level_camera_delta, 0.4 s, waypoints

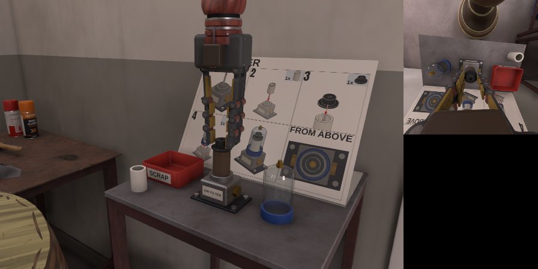R 37 168 562, 0 100 0, -88 0 47, 33. Camera 305, 0 29 96, 100 0 0

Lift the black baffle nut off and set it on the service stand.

R500499500501498500483
